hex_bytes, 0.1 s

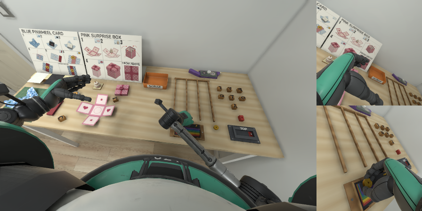R 118 572 261, 0 100 0, 83 0 55, 18, tips 14 30 124, 24 62 125, 7 64 125, -10 43 56, -22 42 51. L -279 333 303, 88 34 33, 33 3 -94, 96, tips 15 12 123, 21 -106 124, 4 -106 125, -13 -107 122, -28 -104 102. Base. Camera 618, 0 84 55, 100 0 0

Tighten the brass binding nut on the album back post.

8037FA7FF805808807F857FE7D680D801815808806810809800800800800800800800800800800800800000800800800800800800800800800800800800800800800800800800
